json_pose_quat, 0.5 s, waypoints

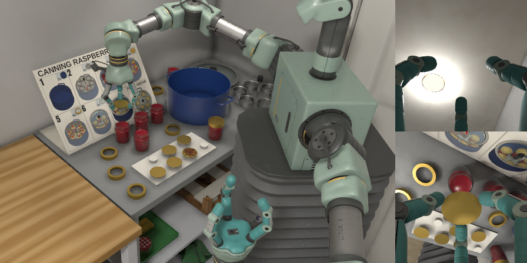R 567 -304 163, 0 -1 -100, -79 -61 0, 50, tips 0 -33 146, 29 17 146, -28 17 147. L 298 389 394, -1 0 100, 13 -99 0, 72, tips 0 44 146, 38 -22 147, -38 -22 147. Base. Camera 441 919 926, -9 -81 -58, -100 8 6
{"right": {"position": [0.567, -0.304, 0.163], "rotation": [0.002, 0.897, -0.443, 0.002], "gripper": 0.050, "thumb": [0.000, -0.033, 0.146], "index": [0.029, 0.017, 0.146], "middle": [-0.028, 0.017, 0.147]}, "left": {"position": [0.298, 0.389, 0.394], "rotation": [0.065, 0.003, 0.000, -0.998], "gripper": 0.072, "thumb": [0.000, 0.044, 0.146], "index": [0.038, -0.022, 0.147], "middle": [-0.038, -0.022, 0.147]}, "base": [0.000, 0.000, 0.000]}

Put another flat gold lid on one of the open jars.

{"right": {"position": [0.568, -0.303, 0.098], "gripper": 0.047, "thumb": [0.000, -0.032, 0.146], "index": [0.027, 0.016, 0.147], "middle": [-0.027, 0.015, 0.146]}, "left": {"position": [0.299, 0.389, 0.394]}}
